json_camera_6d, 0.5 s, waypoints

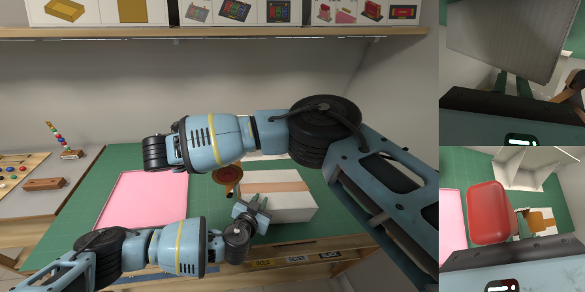R -42 42 540, 42 11 90, 81 -48 -32, 22. L 149 190 580, 52 -29 80, -84 -33 43, 20. Base. Camera 627, 0 -78 -62
{"right": {"position": [-0.042, 0.042, 0.540], "rotation": [-0.394, -0.870, 0.297, 0.815, -0.480, -0.324], "gripper": 0.022}, "left": {"position": [0.149, 0.190, 0.580], "rotation": [-0.136, 0.898, 0.418, -0.841, -0.327, 0.430], "gripper": 0.020}, "base": [0.000, 0.000, 0.000]}

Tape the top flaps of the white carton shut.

{"right": {"position": [-0.029, -0.019, 0.493], "rotation": [-0.358, -0.892, 0.278, 0.855, -0.433, -0.287], "gripper": 0.000}, "left": {"position": [0.148, 0.197, 0.586], "rotation": [-0.147, 0.907, 0.395, -0.843, -0.324, 0.430], "gripper": 0.020}, "base": [0.000, 0.000, 0.000]}
